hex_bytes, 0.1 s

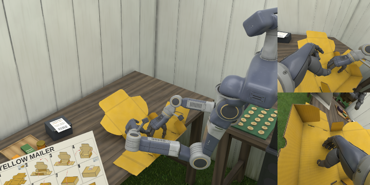R 110 1087 1382, -1 100 1, -91 -1 -41, 56, tips 16 11 124, 21 82 125, 4 82 125, -12 82 122, -27 84 109. L 23 940 1284, 54 54 65, 66 20 -72, 46, tips 15 -5 124, 15 -88 125, 6 -44 74, -10 -40 66, -22 -39 60. Base. Camera 1904, 0 50 87, 100 0 0

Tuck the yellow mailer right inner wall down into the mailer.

8008008008008008007028008008008008008008008008008008008008008008007EA7947EA87794964E84A800800800800800800800800800800800800800800800800800800
